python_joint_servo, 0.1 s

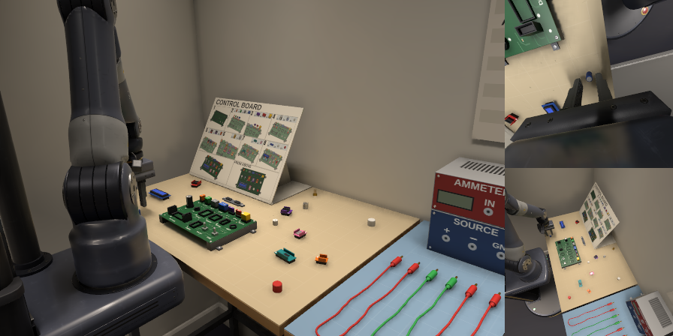R joints -54 27 115 0 38 143, 246 263 889, 0 0 -100, -100 -3 0, 27. Torso joints 501. Base. Camera -193 -690 1315, 65 69 -32, 72 -69 -4
arm.servo_j([-0.951, 0.464, 2.007, 0.005, 0.672, 2.492])
arm.gripper.move(0.027)
torso.move(0.501)
base.move(0.000, 0.000, 0.000)

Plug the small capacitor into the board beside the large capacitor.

arm.servo_j([-0.951, 0.502, 2.017, 0.005, 0.625, 2.491])
